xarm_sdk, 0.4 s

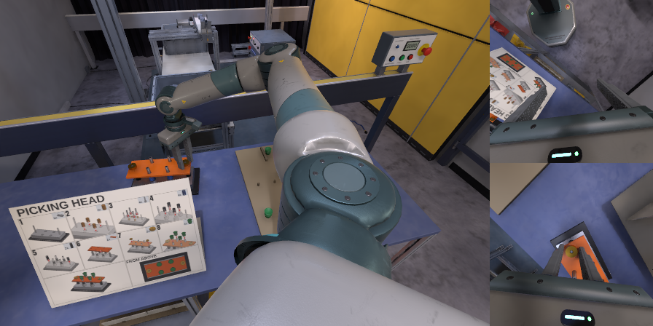R 576 -514 116, 0 0 -100, 9 100 0, 38. L 498 154 367, 0 0 -100, 0 100 0, 128. Base. Head -62 45. Camera 94 -74 721, 33 -63 -70, -89 -46 0
right.set_servo_cartesian([576.5, -514.3, 116.0, 179.9, 0.0, 175.1])
right.set_gripper_position(251)
left.set_servo_cartesian([498.2, 154.4, 366.6, 179.9, -0.1, -180.0])
left.set_gripper_position(850)
base.move(0.0, 0.0, 0.0)
head.move(-62.4, 44.6)

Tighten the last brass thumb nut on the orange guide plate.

right.set_servo_cartesian([576.9, -514.1, 116.3, 179.8, -0.1, 187.3])
left.set_servo_cartesian([498.2, 154.7, 366.6, 180.0, 0.0, -180.0])
